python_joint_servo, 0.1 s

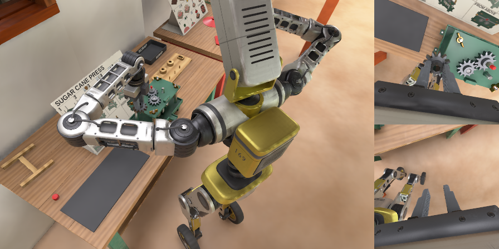R joints 132 77 -113 123 -73 100 20, 331 -320 307, 0 0 -100, 43 -90 0, 30. L joints 94 57 -83 121 -83 97 99, 370 215 252, 0 0 -100, 57 -82 0, 25. Torso joints 451. Base. Camera -267 455 975, 49 -38 -79, -56 -83 5
right.servo_j([2.307, 1.341, -1.974, 2.142, -1.270, 1.749, 0.345])
right.gripper.move(0.030)
left.servo_j([1.640, 1.003, -1.455, 2.110, -1.450, 1.699, 1.727])
left.gripper.move(0.025)
torso.move(0.451)
base.move(0.000, 0.000, 0.000)

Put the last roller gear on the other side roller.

right.servo_j([2.307, 1.343, -1.974, 2.143, -1.270, 1.749, 0.344])
left.servo_j([1.665, 0.810, -1.443, 1.981, -1.433, 1.725, 1.841])
left.gripper.move(0.000)
